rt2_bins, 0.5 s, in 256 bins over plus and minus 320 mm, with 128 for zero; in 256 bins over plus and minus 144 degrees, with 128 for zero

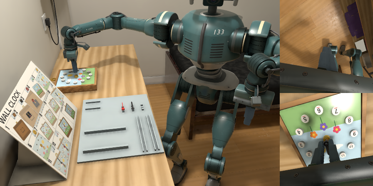R 270 -652 80, -1 1 -100, 81 59 0, 13. L 421 260 148, -1 0 -100, -8 -100 0, 0. Base. Camera 1197 288 690, -74 -43 -52, -48 87 -3

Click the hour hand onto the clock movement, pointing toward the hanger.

0 128 128 126 128 128 129 255 128 128 128 128 128 128 255 128 128 128
